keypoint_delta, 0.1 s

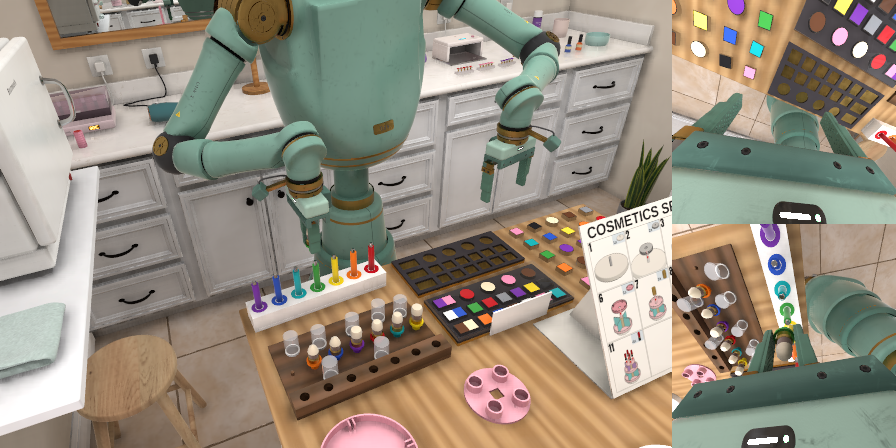R -83 548 762, 0 100 0, -41 0 91, 27. L 351 542 930, -1 100 0, -83 0 -56, 110. Base. Camera 713, -3 55 83, 100 6 0

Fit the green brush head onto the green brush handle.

R501507506490500525512500477 L500500500 B500500500
